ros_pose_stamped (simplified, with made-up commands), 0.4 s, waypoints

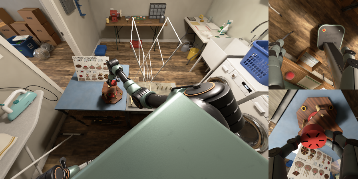R 644 -213 1042, 20 8 -98, -15 99 5, 51, tips 0 -34 145, 12 33 146, -12 34 147. L 225 256 1011, 0 4 -100, -3 -100 -4, 126, tips 0 75 145, 12 -74 147, -12 -74 147. Base. Camera 110 -44 1684, 45 -35 -82, -61 -79 0
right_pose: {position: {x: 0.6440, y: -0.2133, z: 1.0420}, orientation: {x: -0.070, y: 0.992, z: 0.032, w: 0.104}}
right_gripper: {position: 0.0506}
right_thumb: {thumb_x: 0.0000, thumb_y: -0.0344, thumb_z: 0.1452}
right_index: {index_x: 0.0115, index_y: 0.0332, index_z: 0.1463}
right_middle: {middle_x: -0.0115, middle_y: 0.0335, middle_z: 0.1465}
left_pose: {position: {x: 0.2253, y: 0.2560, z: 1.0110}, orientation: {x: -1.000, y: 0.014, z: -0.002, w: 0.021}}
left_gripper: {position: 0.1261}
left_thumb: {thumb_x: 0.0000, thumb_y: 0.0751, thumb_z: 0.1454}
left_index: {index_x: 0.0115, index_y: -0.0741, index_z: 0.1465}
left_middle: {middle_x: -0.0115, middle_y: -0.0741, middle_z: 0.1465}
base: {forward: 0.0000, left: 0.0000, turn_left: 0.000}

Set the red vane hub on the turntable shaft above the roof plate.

right_pose: {position: {x: 0.6820, y: -0.1772, z: 1.0454}, orientation: {x: -0.177, y: 0.976, z: 0.026, w: 0.120}}
right_gripper: {position: 0.0358}
right_thumb: {thumb_x: 0.0000, thumb_y: -0.0239, thumb_z: 0.1430}
right_index: {index_x: 0.0115, index_y: 0.0255, index_z: 0.1449}
right_middle: {middle_x: -0.0115, middle_y: 0.0240, middle_z: 0.1446}
left_pose: {position: {x: 0.2254, y: 0.2556, z: 1.0111}, orientation: {x: -1.000, y: 0.014, z: -0.005, w: 0.022}}
base: {forward: -0.0002, left: -0.0002, turn_left: 0.000}
